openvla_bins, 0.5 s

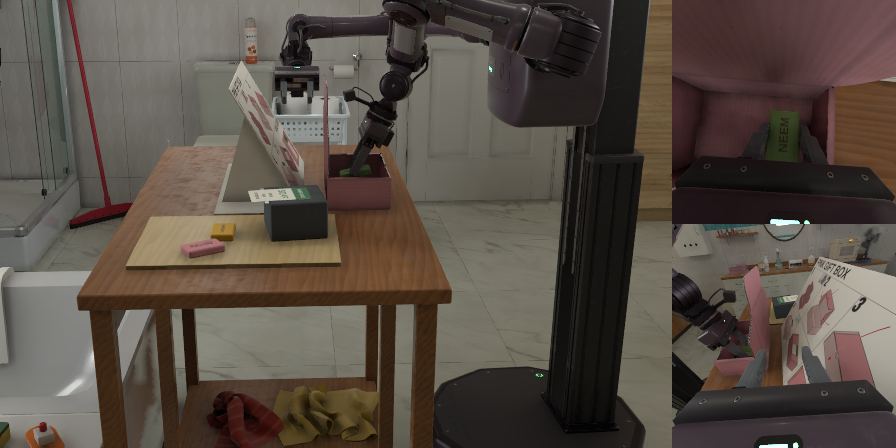R -94 -305 2064, 3 63 -78, -100 1 -3, 50. L 42 -131 1959, -45 86 26, -5 -32 95, 43. Base. Camera 1356, 0 -95 -32

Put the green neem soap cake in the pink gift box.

128 128 128 128 128 128 115 128 148 135 127 128 127 135 128 128 128
